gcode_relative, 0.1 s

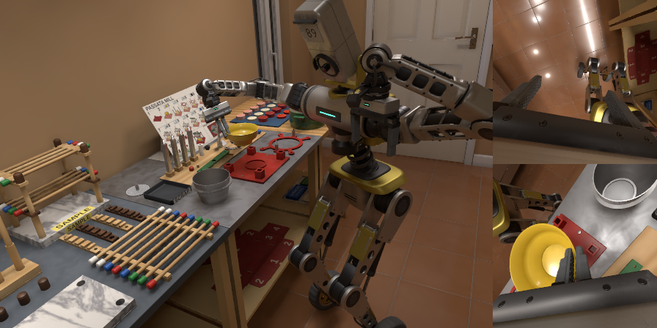R 294 -397 179, -7 53 -85, 96 -19 -20, 6. L 240 299 326, 0 0 -100, -8 -100 0, 110. Base. Camera 931 892 709, -44 -79 -43, -85 52 -10

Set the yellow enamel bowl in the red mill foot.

T1 G91 G1 X-10.1 Y11.3 Z-15.4 A0.0 B0.0 C5.4 S0.1
